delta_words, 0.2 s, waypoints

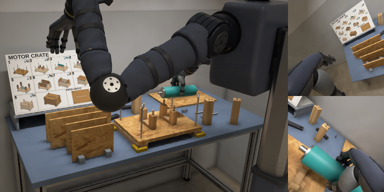R 197 547 1562, 0 100 0, -49 0 87, 49, tips 16 15 125, 20 78 125, 4 78 126, -12 79 121, -27 75 109. L -226 243 1016, 0 100 0, 69 0 -72, 96, tips 15 12 123, 21 -106 124, 4 -106 125, -13 -107 122, -28 -104 102. Base. Camera 737, 2 35 94, 100 -4 0

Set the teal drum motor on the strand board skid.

R left 38 up 10 near 35 tipaway 0 close 15t499538488i500478495m500487497r500496499l501498500 L right 1 near 2 tipaway 0 B500500500
